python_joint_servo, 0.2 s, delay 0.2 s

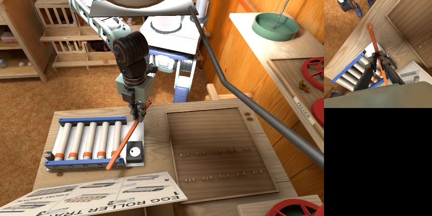R joints 49 77 86 108 -78 82 64, 498 35 101, 0 0 -100, 11 99 0, 11. Torso joints 429. Base. Camera 871 215 662, -60 -15 -78, -29 96 4
arm.servo_j([0.853, 1.336, 1.493, 1.889, -1.366, 1.425, 1.121])
arm.gripper.move(0.011)
torso.move(0.429)
base.move(0.000, 0.000, 0.000)

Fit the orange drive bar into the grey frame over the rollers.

arm.servo_j([0.815, 1.330, 1.444, 1.683, -1.341, 1.418, 1.415])
arm.gripper.move(0.000)
